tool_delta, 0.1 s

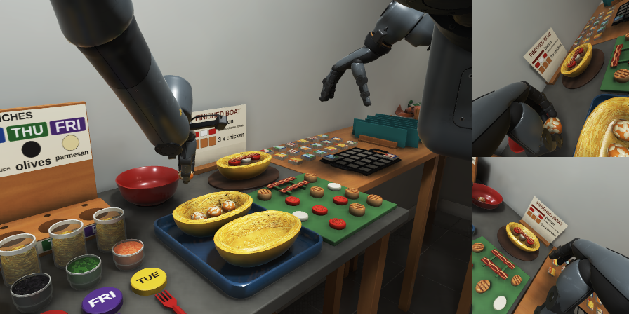R 284 137 914, 0 100 0, -72 0 70, 96, tips 17 -13 122, 29 106 123, 6 107 125, -18 107 121. L -109 276 738, -2 99 13, 9 13 -99, 26, tips 17 -23 123, 25 -67 124, 6 -65 125, -13 -42 57. Base. Camera 392, 0 31 95, 100 -1 0

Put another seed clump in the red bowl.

R500500500500500500500t500500500 L474457507503498486485t501491499i500502500m500505498r500501501 B500500500
